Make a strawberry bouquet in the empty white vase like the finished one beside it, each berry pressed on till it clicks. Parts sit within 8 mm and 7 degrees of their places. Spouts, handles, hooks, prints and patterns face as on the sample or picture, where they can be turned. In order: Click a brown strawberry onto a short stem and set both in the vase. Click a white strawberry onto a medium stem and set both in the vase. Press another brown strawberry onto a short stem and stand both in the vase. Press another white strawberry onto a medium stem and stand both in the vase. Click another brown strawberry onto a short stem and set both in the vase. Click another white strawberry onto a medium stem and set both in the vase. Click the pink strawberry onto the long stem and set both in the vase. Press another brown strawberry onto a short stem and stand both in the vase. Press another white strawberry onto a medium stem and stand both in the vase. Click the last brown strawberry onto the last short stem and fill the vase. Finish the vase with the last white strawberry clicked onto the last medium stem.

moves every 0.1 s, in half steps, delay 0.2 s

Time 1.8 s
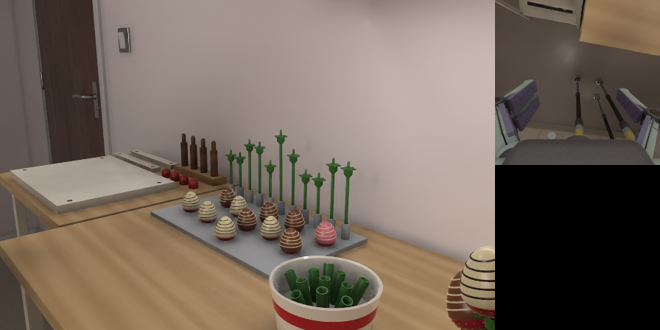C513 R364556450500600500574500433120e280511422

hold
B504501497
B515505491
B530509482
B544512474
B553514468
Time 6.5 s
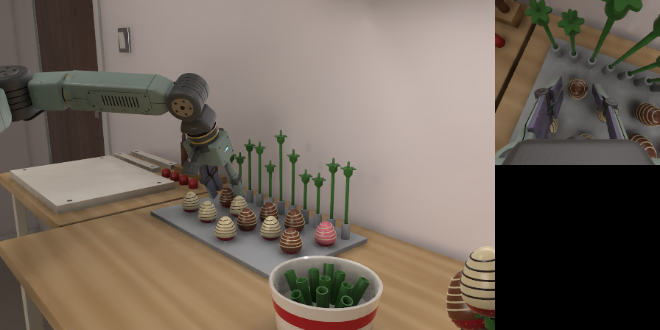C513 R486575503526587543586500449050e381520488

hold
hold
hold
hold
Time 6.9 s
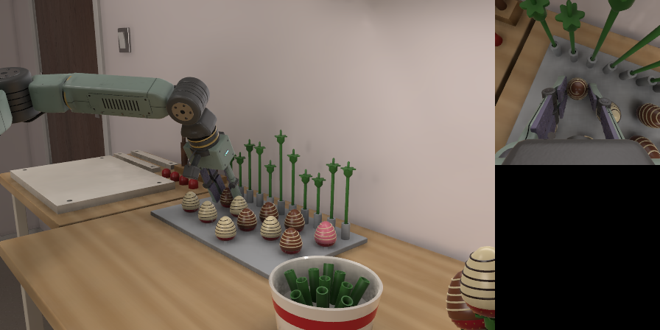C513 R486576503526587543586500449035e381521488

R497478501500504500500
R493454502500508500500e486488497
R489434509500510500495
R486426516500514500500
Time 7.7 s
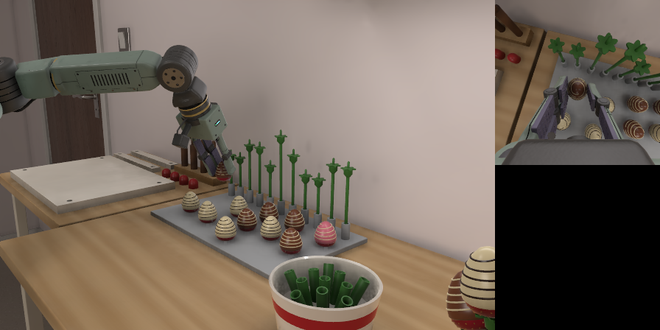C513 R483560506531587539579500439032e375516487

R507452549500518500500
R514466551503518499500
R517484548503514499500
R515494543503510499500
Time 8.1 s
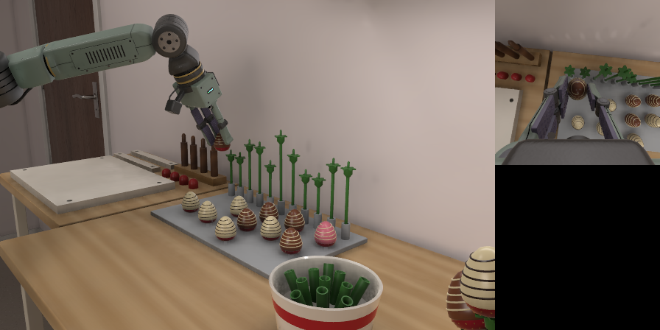C513 R483545515536587534570500428032e374514486

R509498524500506500500
R502500507500502500500
R500500500
hold
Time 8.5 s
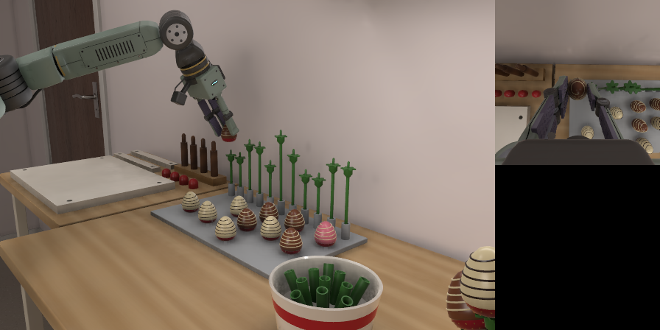C513 R486543524539587531563500422032e377516487

R500502500
R502512501
R503524503
R503528503
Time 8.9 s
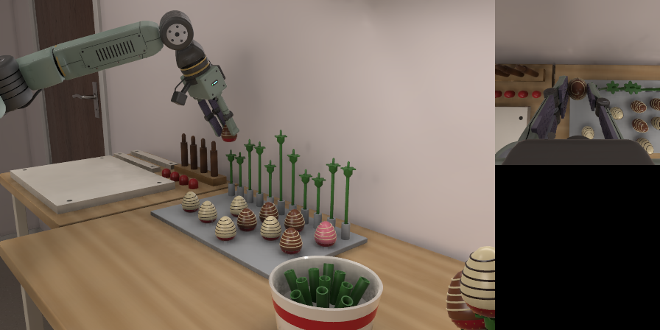C513 R486544524539587532563500422032e377516487

R500524500
R498522499
R498524499
R500522500
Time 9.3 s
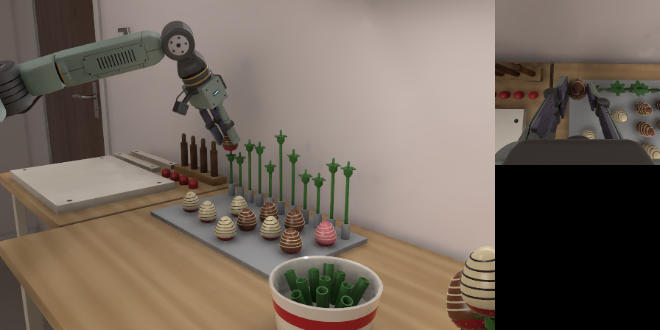C513 R487549524539587532563500422032e377518488

R500520500
R500526500500500500500
R502532501
R501532503
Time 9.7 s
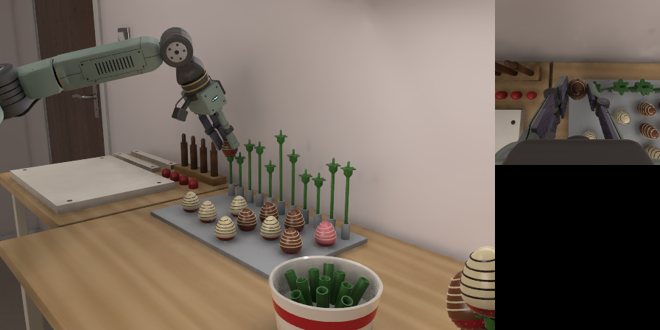C513 R486551524540586532563500422032e376520488

hold
hold
R501500503
R501472503
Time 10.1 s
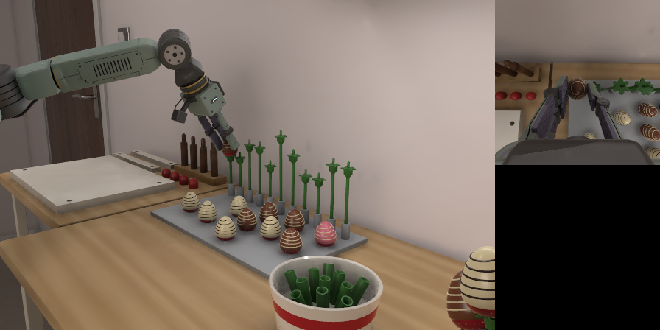C513 R486552524541585533563500422032e375520488

R505442504
R500428500
R494440487504504501500
R488460468506506502500
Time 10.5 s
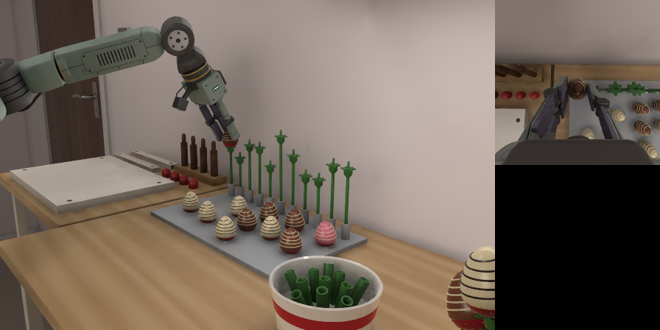C513 R487544524539586532563500422032e377517487

R488472437510510501500
R491480408509514503500e481498500
R502482395508518507500e503510503
R514482391508520509500e521502501
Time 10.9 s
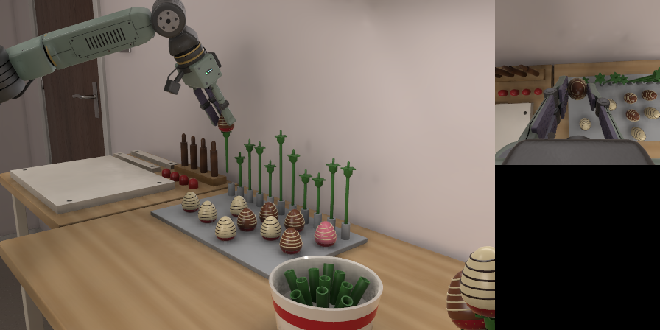C513 R484536514540585534558505419032e374511485

R524480392508522509500e542502500
R528478391506522508500e552498496
R532484393505522510500
R535484396505522510500
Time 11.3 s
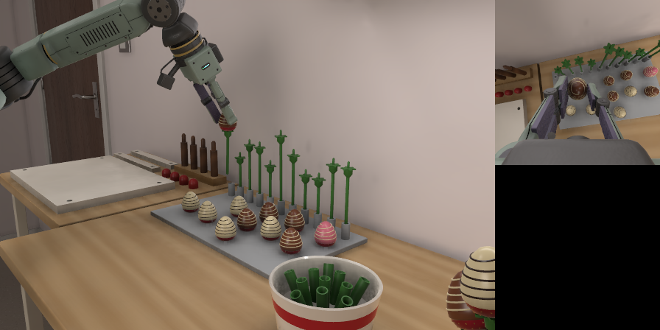C513 R488531491541585533545513412032e378512485

R538486395507522511500
R538488395505522510500e567478476
R538492395506522508500e581500479
R537494396506520508500e580502474
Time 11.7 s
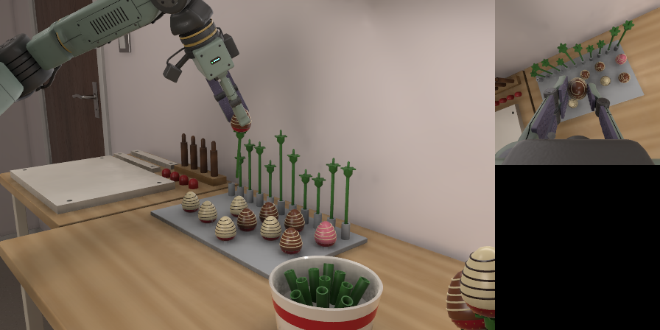C513 R495528468539587531529520406032e390506482

R538496399504518508500e575490464
R538494395504518508500
R535498396504518506500
R536500394504516506500
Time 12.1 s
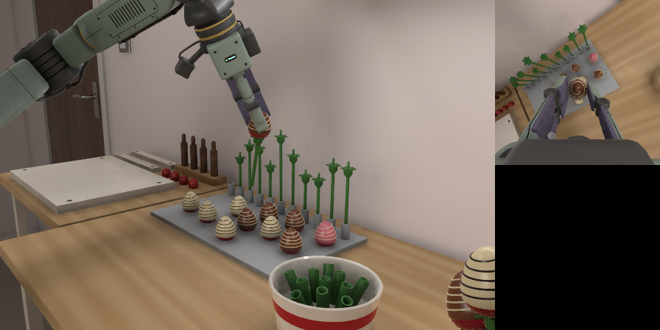C513 R504526443538588528512526404032e411504473

R536500394504516506500
R535500398503514503500
R534500400504512501500e570506443
R532502399503512503500e577520440
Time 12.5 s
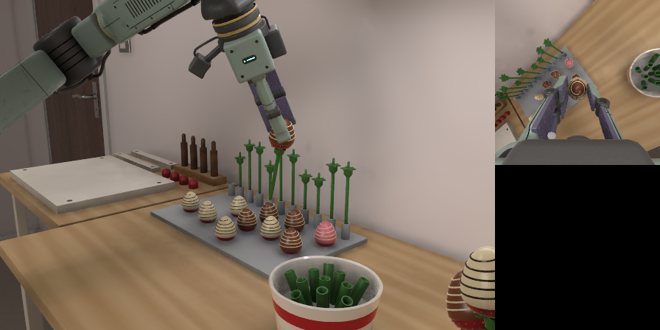C513 R511526422537589527500529404032e422500464

R533504397503512503500e567512432
R533504397503512503500
R532502399504512501500
R532504399502510501500
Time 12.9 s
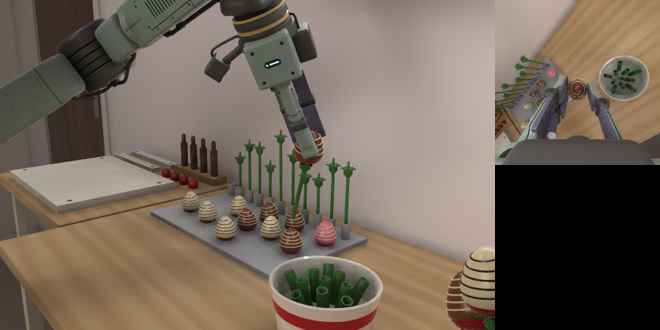C513 R518527400537589527491532406032e437502450

R530506400502508501500
R528508406503508503500
R523508413503508503500
R520510416504506501500
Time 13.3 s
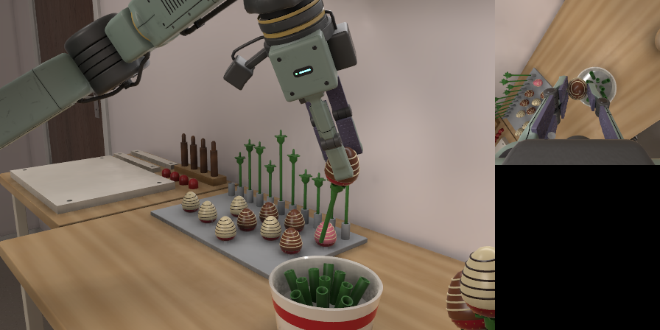C513 R525528378537589526484534407032e447501431

R517510424504504501500
R514510433503504503500
R510510446503504503500
R505510461
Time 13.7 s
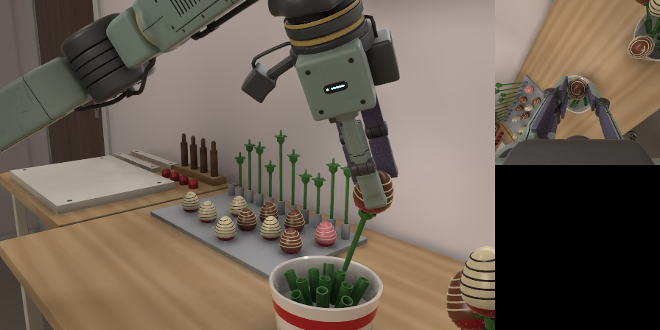C513 R529530361535590527480536409032e453502413

R501504479
R500500494500500500500
hold
hold
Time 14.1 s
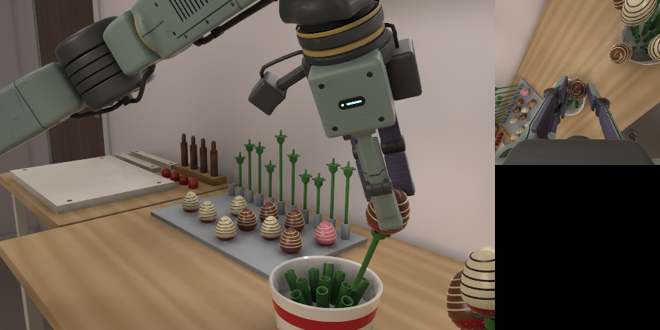C513 R530532354535589528478537410032e454504404

R497508503
R494516506499500502500
R495520509
R495522509
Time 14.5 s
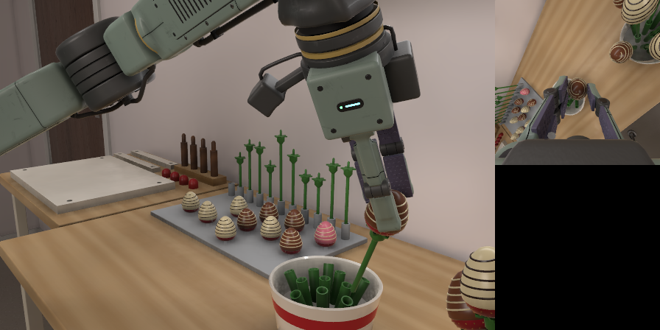C513 R530533354534590528478537410032e455504404

R496526511
R496528513
R496528513
R496528513
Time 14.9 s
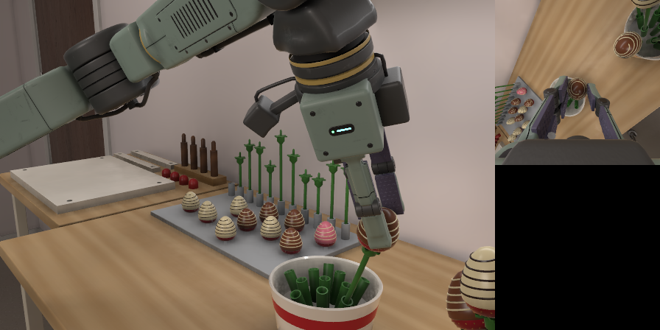C513 R529538356534590528478537410032e455505408

R496522511
R497516508
hold
R499502502
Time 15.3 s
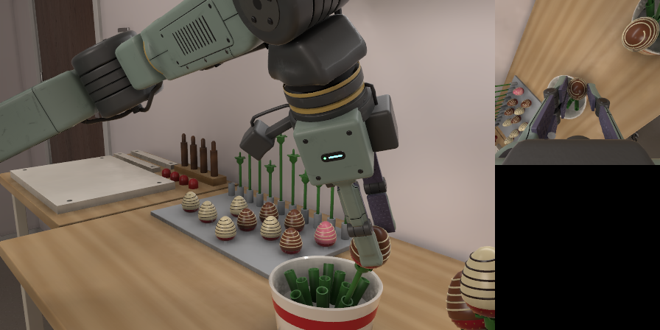C513 R528544359534590528478536410032e456508414

hold
R500500500
R500500500500498500518
hold
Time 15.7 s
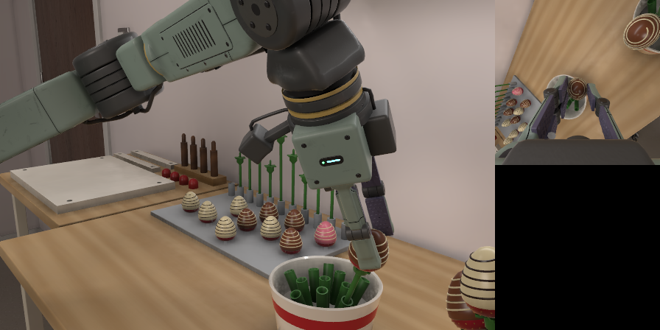C513 R528544359534590528478536410032e456508414

hold
hold
hold
hold
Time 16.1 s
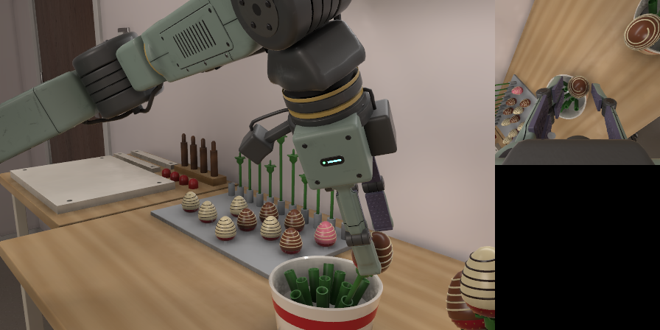C513 R528544359533590528478536409050e456508414

R498500499e504506501
R483504501501498498500
R465508505499492497500
R452510516496488494500
R450514529494484492500
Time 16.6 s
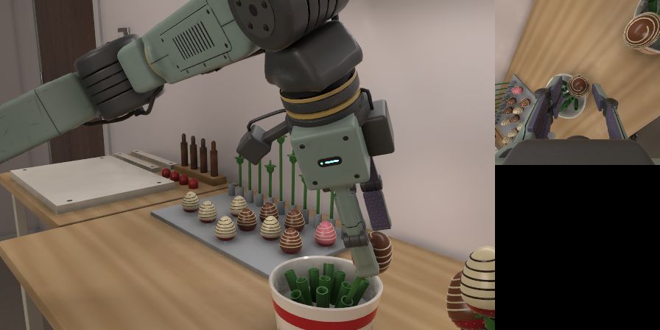C513 R526544359534590529479537409050e456508415

R455520550495482490500
R462522569495478490500
R466524588494476487500
R470524600494474487500e460512592
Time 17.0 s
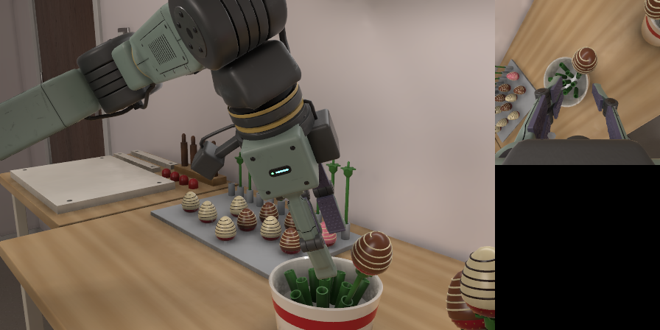C513 R516547365537588529491535407050e453507427

R476524608494472485500
R482524608494470485500
R488522610493468483500
R490522611493468483500
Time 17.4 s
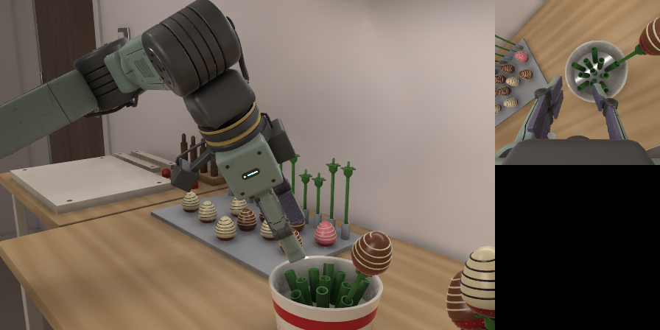C513 R510552386540586533513530405050e444509446

R493520609494468481500e448518567
R494520610494466481500e447522562
R495518608494468481500e445520555
R496518611494468481500e445524551
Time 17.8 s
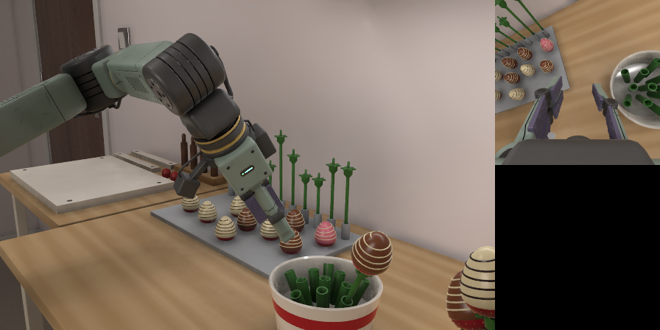C513 R507557410544582538539521410050e432512463

R498518605495470484500
R498518601496472486500
R498514594496476486500
R500512582496480486500
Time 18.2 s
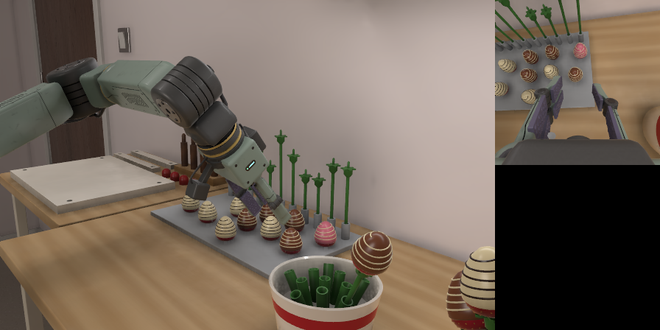C513 R507561434545578545561510421050e420517474

R501510566497484490500
R500508551498488493500
R499504529499492496500
hold
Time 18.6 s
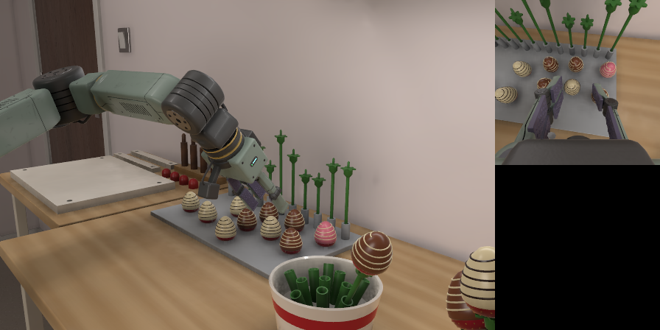C513 R507564452544575549573501432050e411521481

hold
hold
hold
R503522499
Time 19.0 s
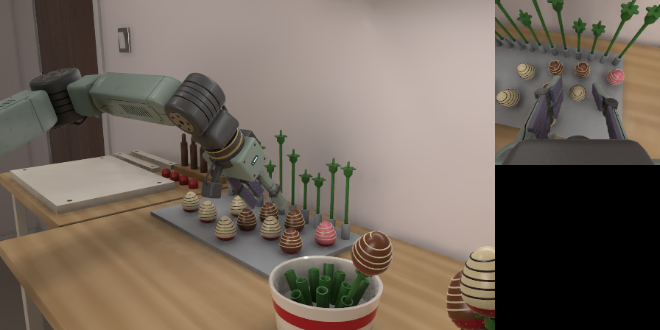C513 R506565456544574550576500435050e409521482

R503544499
R500552500e504528506
R500544500e504528506
R500532500
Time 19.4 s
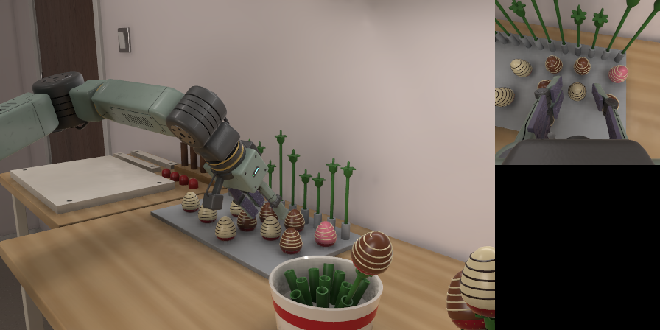C513 R507570455544574551576500435050e410523482

R500520500500502500478
R500510500
R500504500500500500500
hold
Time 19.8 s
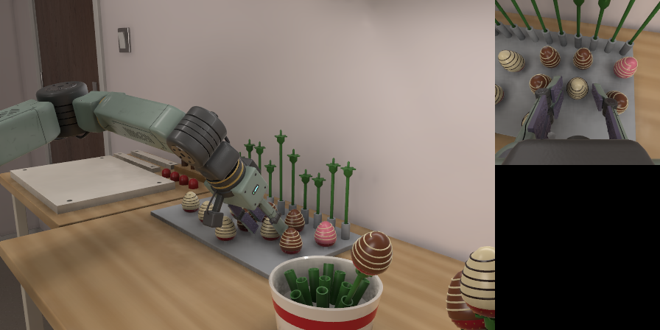C513 R507577456544574550575500434047e410527483

hold
hold
hold
R504478501500502500500
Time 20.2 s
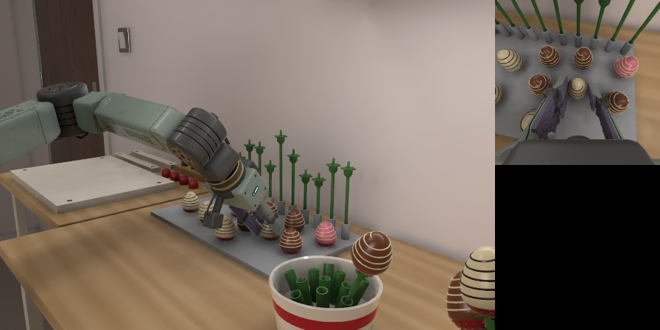C513 R507577456544574550575500434032e410528483

R508456501500506500495
R516436503500508500500
R523426508500510500500
R530418510500514500500e496474494
